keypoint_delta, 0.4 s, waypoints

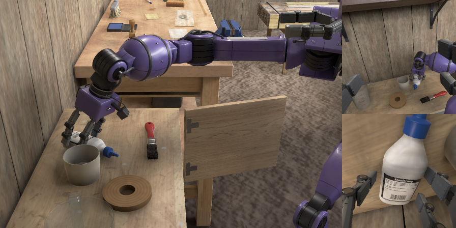R -249 589 932, -37 93 4, -47 -15 -87, 81. L 212 185 726, -98 7 19, 19 -10 98, 128. Camera 1423, 0 48 88, 100 0 0

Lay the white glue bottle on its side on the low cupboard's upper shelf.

R500500500482494465520506534 L500500500
